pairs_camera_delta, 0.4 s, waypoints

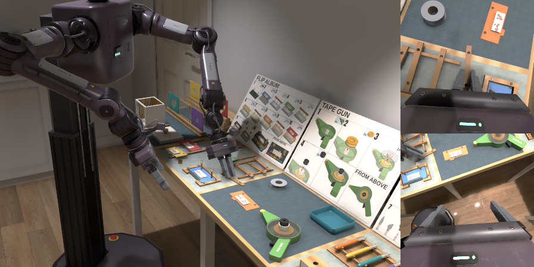R -115 129 1344, 49 76 42, 21 37 -91, 110. L 109 150 1637, 29 95 -4, -80 22 -56, 13. Camera 771, 0 -93 -38

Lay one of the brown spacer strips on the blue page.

R: position x=+0 y=+0 z=+0 rotation rx=-0.1 ry=+0.1 rz=+0.0 | L: position x=-5 y=-49 z=-17 rotation rx=+0.1 ry=+0.2 rz=-0.4 grip=-3
